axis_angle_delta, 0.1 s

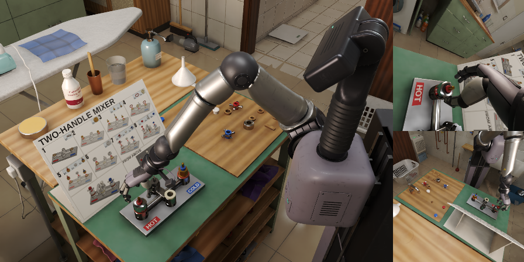R 542 -52 111, 0 0 -100, 97 25 0, 45, tips 12 10 104, 20 68 105, 5 68 106, -8 34 55. Base. Camera 302 625 1000, 7 -74 -67, -100 -9 -1

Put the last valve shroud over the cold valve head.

position: 0.0 0.0 0.0; rotation: 0.27 0.91 -0.30 0.1; gripper: 4.5; thumb: 0.0 0.0 0.0; index: 0.0 -0.1 0.0; middle: 0.0 0.0 0.0; ring: 0.0 0.0 0.0
base: 0.0 0.0 0.0
